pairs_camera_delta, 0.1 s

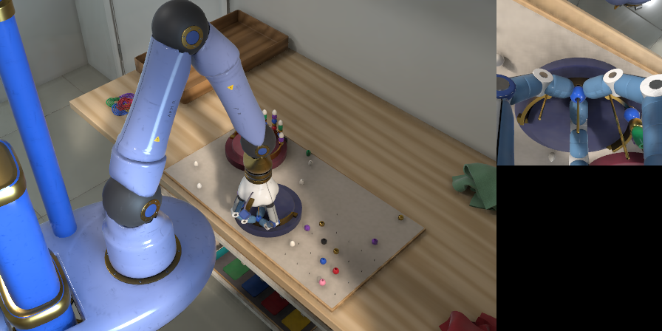R 24 130 1467, 1 73 69, -65 -52 56, 11, tips 0 -15 132, 12 6 132, -11 6 132. Base. Camera 1141, -1 -73 -68

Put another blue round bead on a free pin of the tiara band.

position x=+0 y=+0 z=+0 grip=-11 thumb thumb_x=+0 thumb_y=+4 thumb_z=-2 index index_x=-4 index_y=-3 index_z=-3 middle middle_x=+4 middle_y=-3 middle_z=-3
